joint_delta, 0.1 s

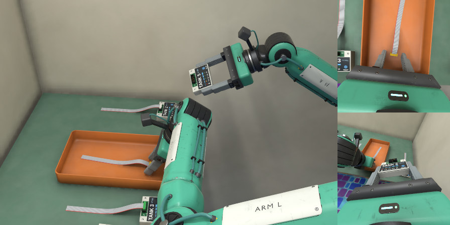R joints 34 4 -35 96 -148 57 -26, 682 92 203, 59 67 -44, 81 -51 30, 74. L joints 49 38 -68 91 29 -85 -90, 666 287 20, 38 32 -87, 64 -77 0, 44. Torso joints 686. Camera 83 722 788, 59 -50 -63, -64 -77 1

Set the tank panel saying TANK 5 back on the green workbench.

R500500500501500500500490 L502502502505503496500500
